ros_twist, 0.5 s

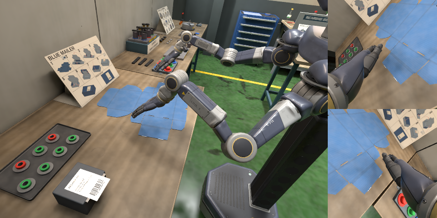R 675 -243 956, -16 -7 -98, 90 39 -18, 30, tips 56 104 74, 27 144 97, 5 153 102, -18 145 97, -40 124 85. L 602 256 957, -17 2 -98, -98 12 18, 30, tips 55 -104 75, 27 -144 97, 4 -154 102, -18 -145 97, -40 -123 85. Base. Camera 424 839 1481, 20 -77 -61, -95 -30 8

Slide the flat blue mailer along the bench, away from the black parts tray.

right_twist: {linear: {x: 0.000, y: -0.002, z: -0.091}, angular: {x: 0.00, y: 0.00, z: 0.00}}
right_gripper: {position: 0.030}
right_thumb: {thumb_x: 0.000, thumb_y: 0.000, thumb_z: 0.000}
right_index: {index_x: 0.000, index_y: 0.000, index_z: 0.000}
right_middle: {middle_x: 0.000, middle_y: 0.000, middle_z: 0.000}
right_ring: {ring_x: 0.000, ring_y: 0.000, ring_z: 0.000}
right_little: {little_x: 0.000, little_y: 0.000, little_z: 0.000}
left_twist: {linear: {x: 0.001, y: 0.002, z: -0.090}, angular: {x: 0.00, y: 0.00, z: 0.00}}
left_gripper: {position: 0.030}
left_thumb: {thumb_x: 0.000, thumb_y: 0.000, thumb_z: 0.000}
left_index: {index_x: 0.000, index_y: 0.000, index_z: 0.000}
left_middle: {middle_x: 0.000, middle_y: 0.000, middle_z: 0.000}
left_ring: {ring_x: 0.000, ring_y: 0.000, ring_z: 0.000}
left_little: {little_x: 0.000, little_y: 0.000, little_z: 0.000}
cmd_vel: {linear: {x: 0.000, y: 0.000}, angular: {z: 0.000}}
